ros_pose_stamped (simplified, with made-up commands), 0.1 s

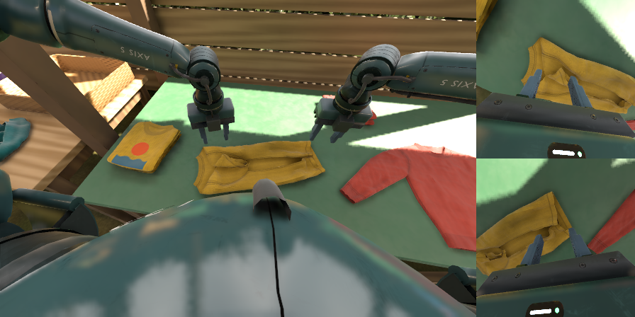R 465 -192 125, 11 0 -99, -1 -100 -1, 50. L 424 129 116, 7 2 -100, 38 -93 1, 53. Base. Head 9 54. Camera 101 11 474, 58 9 -81, 15 -99 0
right_pose: {position: {x: 0.4653, y: -0.1919, z: 0.1248}, orientation: {x: -0.999, y: 0.007, z: -0.054, w: 0.002}}
right_gripper: {position: 0.0505}
left_pose: {position: {x: 0.4236, y: 0.1293, z: 0.1161}, orientation: {x: -0.981, y: -0.192, z: -0.036, w: 0.004}}
left_gripper: {position: 0.0529}
base: {forward: 0.0000, left: 0.0000, turn_left: 0.000}
head: {pan: 0.150, tilt: 0.948}

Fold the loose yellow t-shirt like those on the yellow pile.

right_pose: {position: {x: 0.4653, y: -0.1918, z: 0.1249}, orientation: {x: -0.999, y: 0.007, z: -0.053, w: 0.002}}
left_pose: {position: {x: 0.4223, y: 0.1261, z: 0.1141}, orientation: {x: -0.967, y: -0.255, z: -0.031, w: 0.004}}
base: {forward: -0.0002, left: -0.0002, turn_left: 0.000}
head: {pan: 0.149, tilt: 0.947}
